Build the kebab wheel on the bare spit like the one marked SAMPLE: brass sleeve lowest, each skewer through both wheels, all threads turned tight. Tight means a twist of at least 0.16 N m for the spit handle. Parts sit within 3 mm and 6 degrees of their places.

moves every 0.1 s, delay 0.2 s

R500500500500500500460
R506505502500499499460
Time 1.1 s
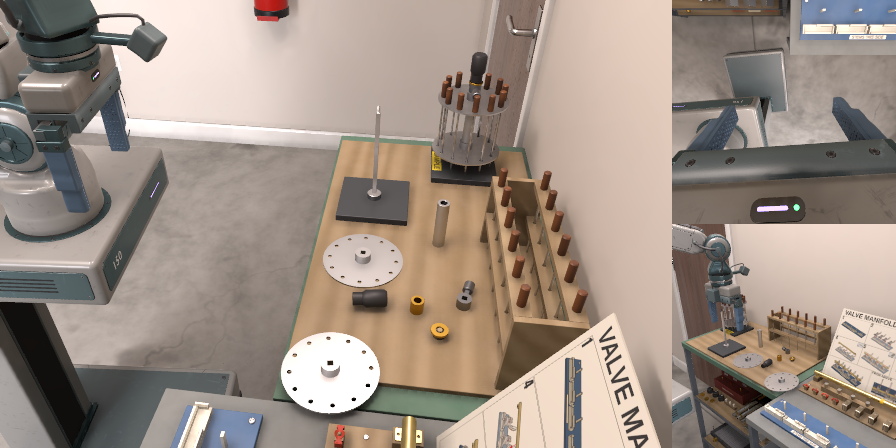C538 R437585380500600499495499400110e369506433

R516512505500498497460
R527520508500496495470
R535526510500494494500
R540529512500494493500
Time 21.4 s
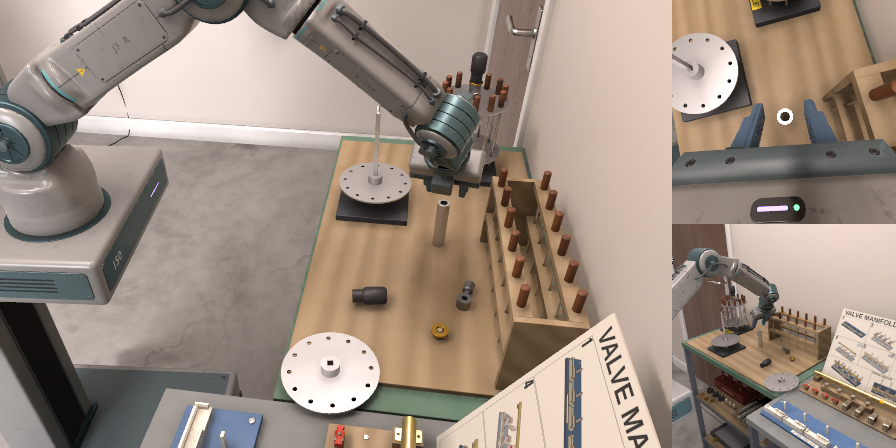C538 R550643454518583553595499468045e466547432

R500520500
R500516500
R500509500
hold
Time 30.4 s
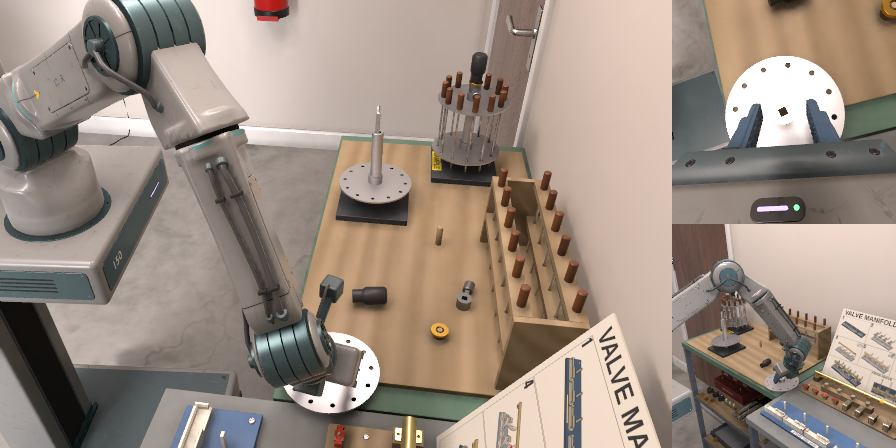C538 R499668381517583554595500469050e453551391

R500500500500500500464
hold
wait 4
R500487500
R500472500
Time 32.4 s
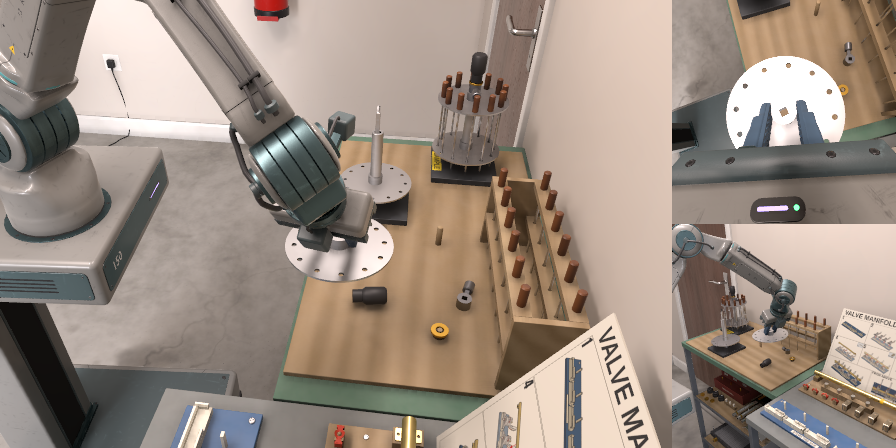C538 R503618400520583553594500465027e433520416

R511491554500503499500e492490525
R510491553500503500500
R510491554501503500500
R510491553501503500500
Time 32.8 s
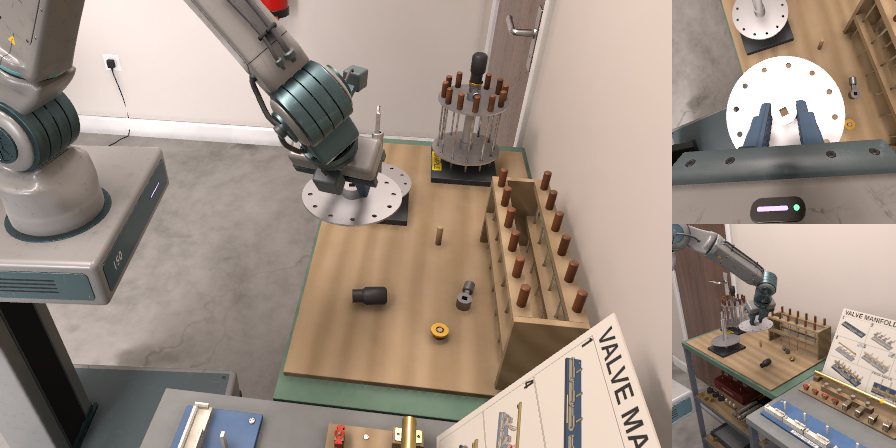C538 R508614423522583552592499461027e430515427

R511491553
R510491553500502500500
R510491554500503500500
R510490553500503500500
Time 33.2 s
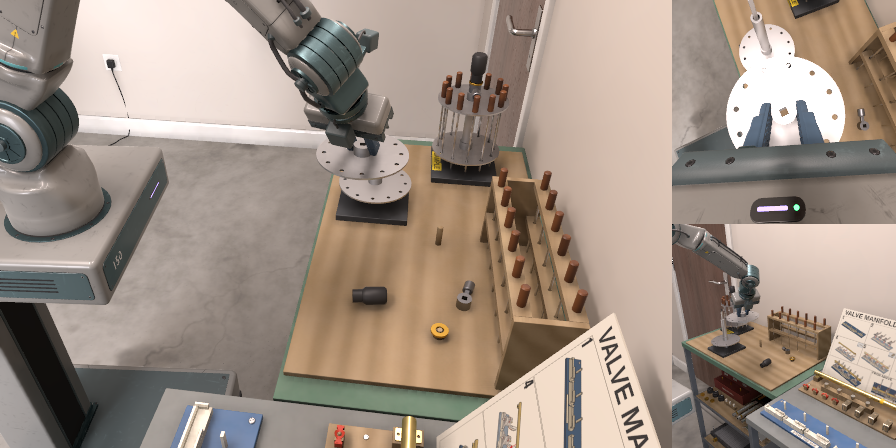C538 R513611447524582551591499458027e427514434

R511490553501503500500
R511492553501503499500
R509495551500502499500
R508499545500502500500
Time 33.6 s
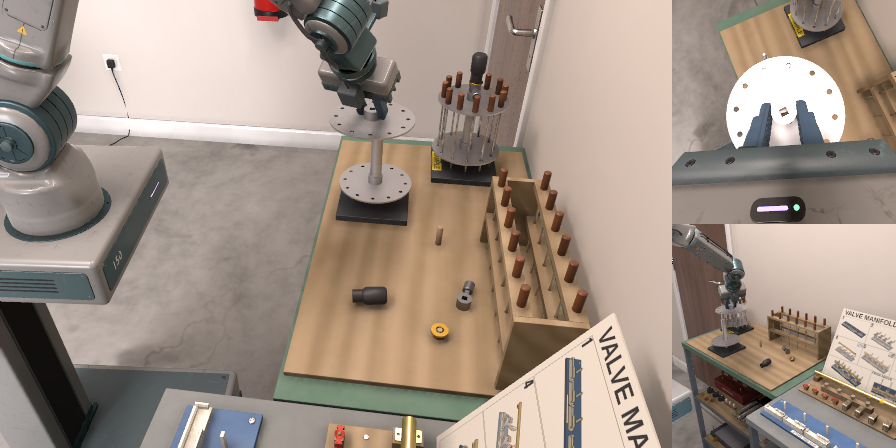C538 R518608470527582550589499454027e427513441

R505509529
R503516513
R501511502
hold
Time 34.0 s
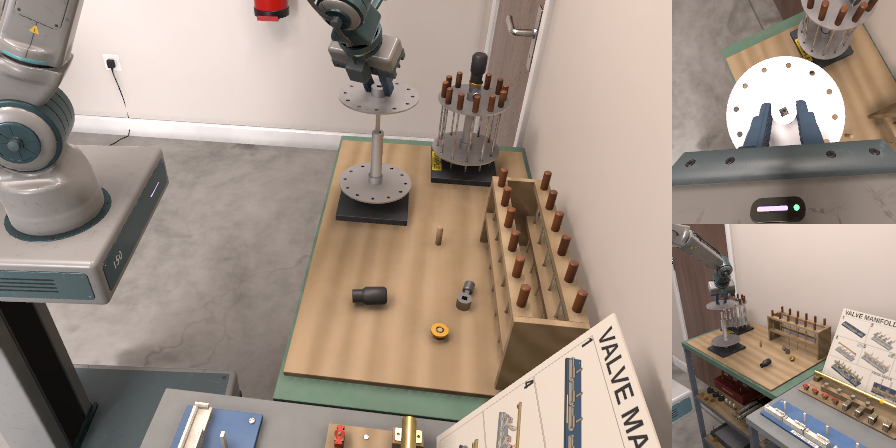C538 R522610486528582549587499451027e431516446

hold
hold
hold
hold
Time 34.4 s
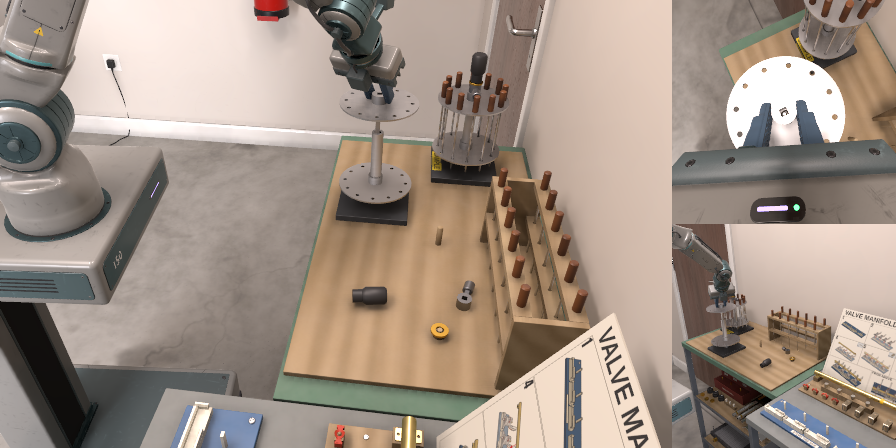C538 R522612486528582549587499451027e432516446

R499502499501501499500e500501503
R499506499
R499508500
R499509500
R500510500
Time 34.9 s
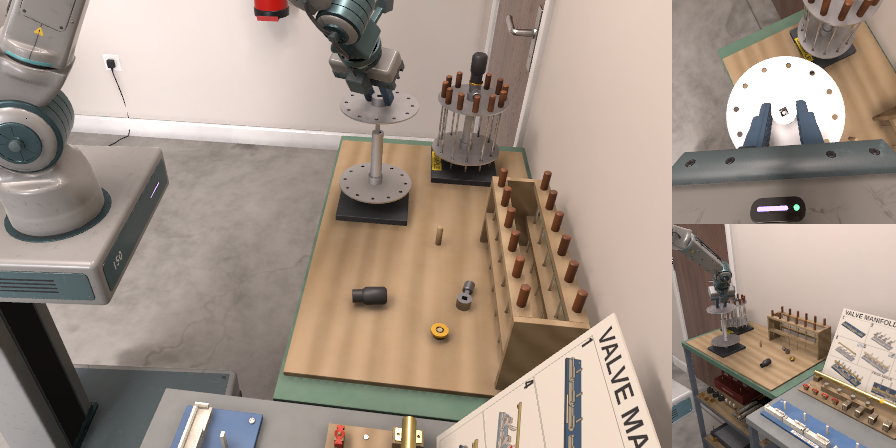C538 R522614486529582549587499451027e432517447

R500511499
R500516499
R500521499
R499519500
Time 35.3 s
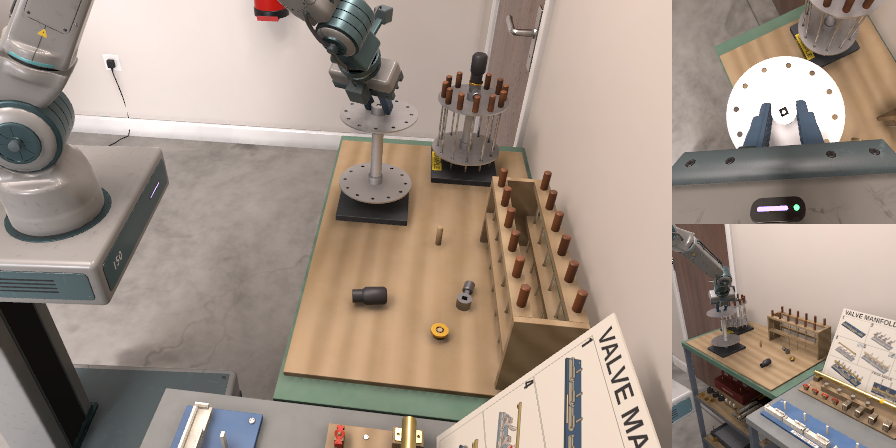C538 R522619486529582549587499451027e436518446

R499512500
R499504499
hold
R500499500
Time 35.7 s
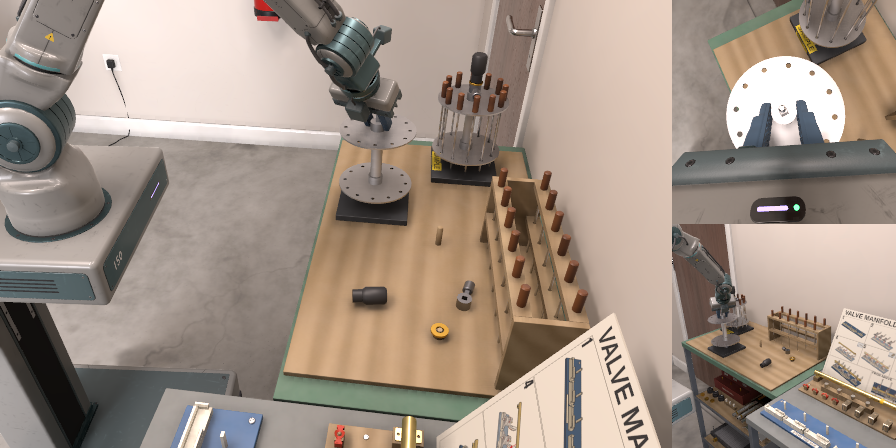C538 R521627486529582549587499451027e439520446

hold
R500500500500500500515
hold
hold
hold
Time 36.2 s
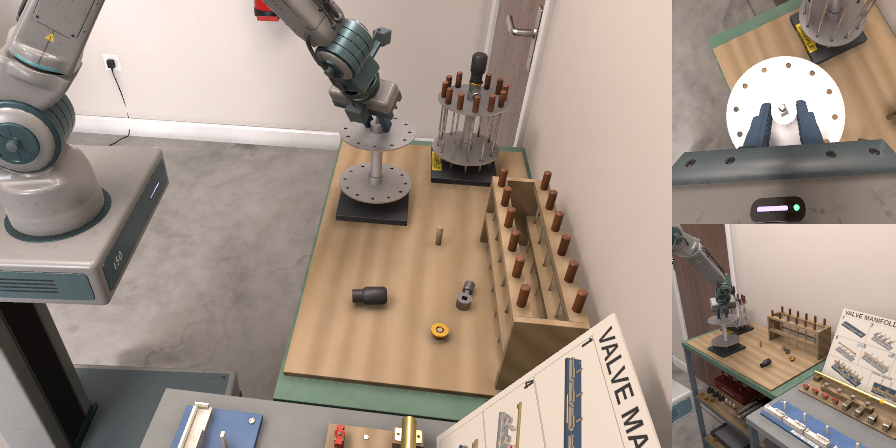C538 R522627486529582549587499451042e439520446

R499498499
R496489493
R493478485
R490467477
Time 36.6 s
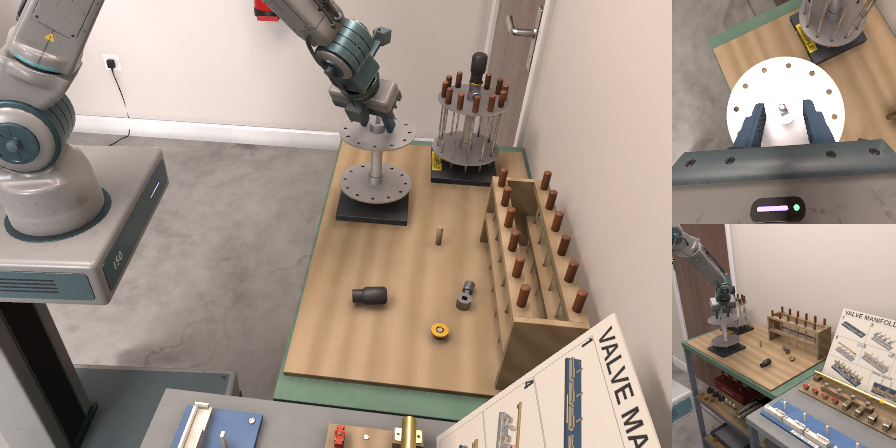C538 R521625485529582549587499451042e438519445

R493463472499501500488
R513475471498504501500
R535492472497507502500
R549505474496508503500
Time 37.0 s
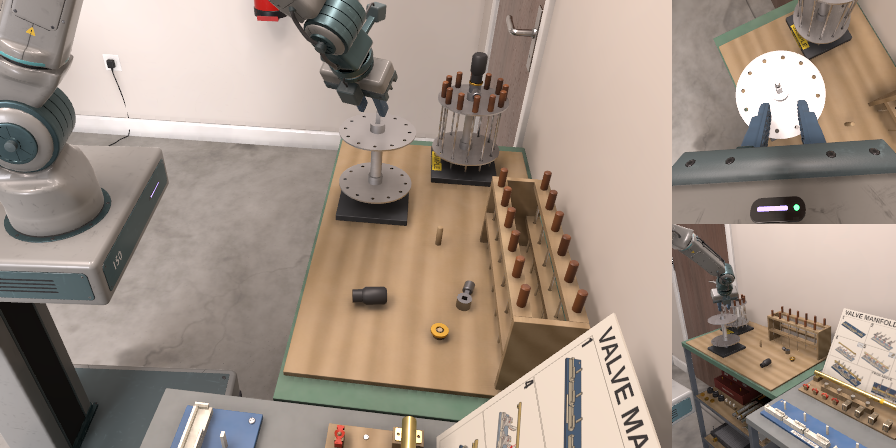C538 R520611474531582548586498448030e429515442

R551508476496508503500
R550509477497508503500
R551510477497509503500e537529507
R551510476496509502500
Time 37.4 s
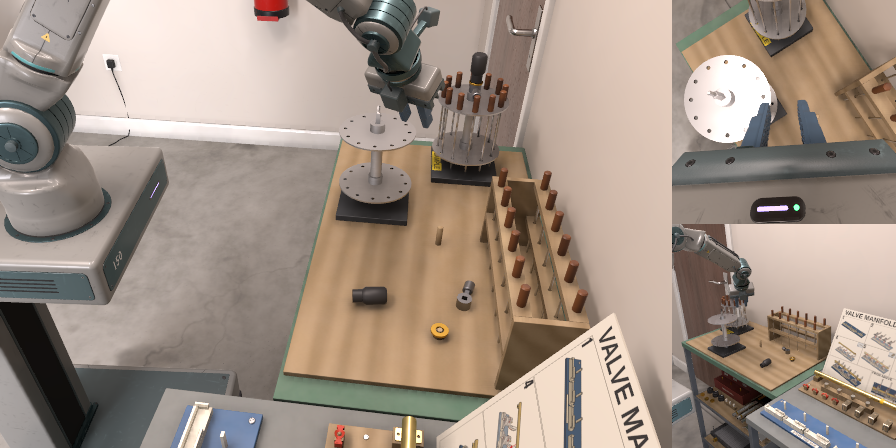C538 R541614463532586540579499439030e444524443

R550510478496508502500
R548511478497508502500
R544514479497508502500
R532517485498506502500
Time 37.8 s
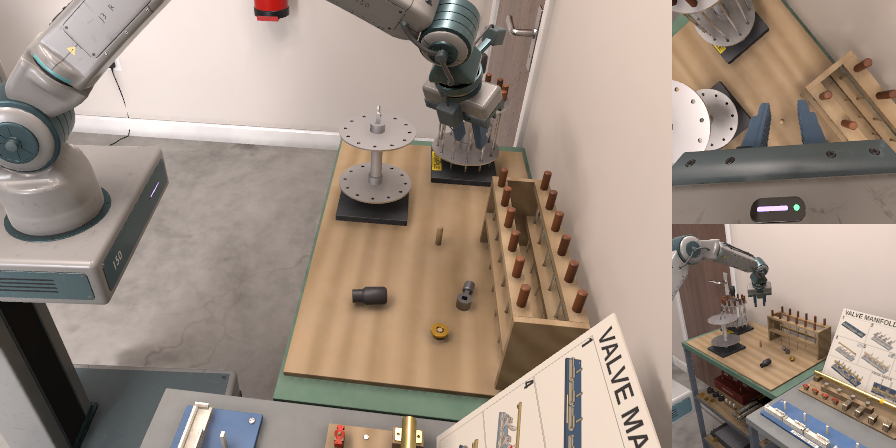C538 R563619453532590531571499429030e460540445

R518521492499503501500
R508522496
R503520499
R501512500
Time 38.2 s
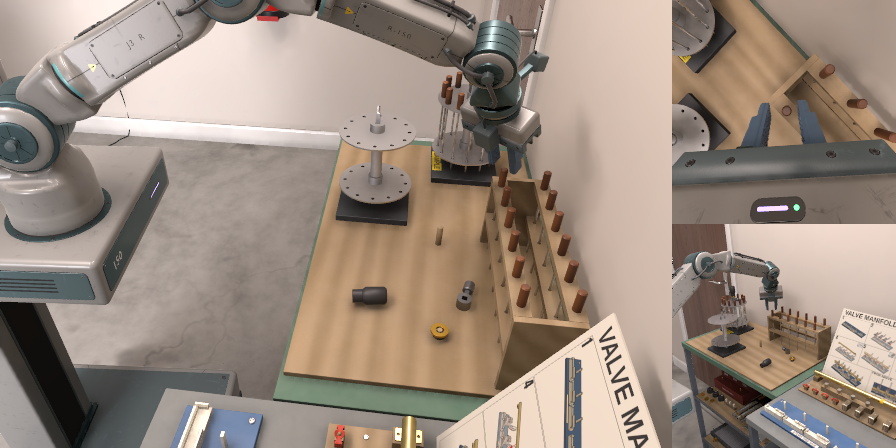C538 R572627449532591527567499426030e469552443

hold
hold
R499499501500500500470
hold
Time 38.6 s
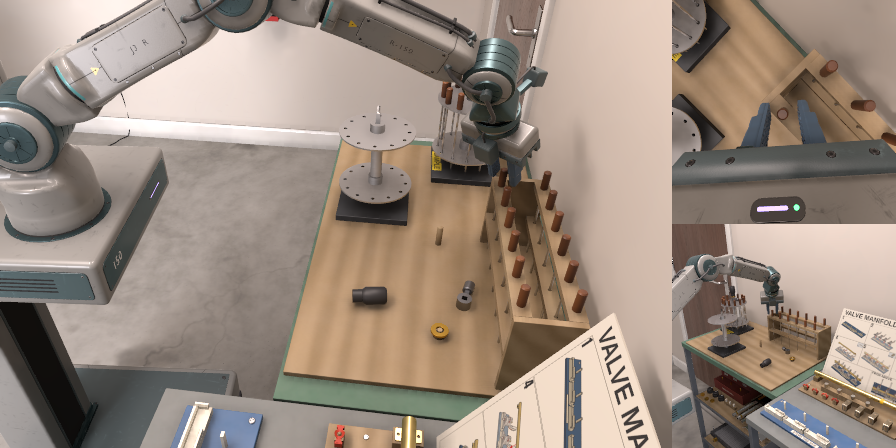C538 R572630448532591527567499426030e469553443

hold
hold
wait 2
R500487500
R500473500
